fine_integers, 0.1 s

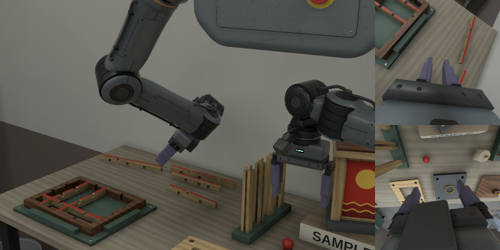R 122 16 178, 0 0 -100, 0 -100 0, 94. L 333 497 92, -14 64 -76, 96 28 6, 27. Base. Camera -860 -285 660, 82 48 -31, 51 -86 0
12151,1647,17782,31413,0,13,9400,33266,49726,9175,-15017,-20489,-6225,2732,0,0,0

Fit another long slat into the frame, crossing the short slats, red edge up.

12125,1622,17784,31417,0,1,9400,37018,47012,8964,-16708,-19554,-7045,2732,-11,3,-1
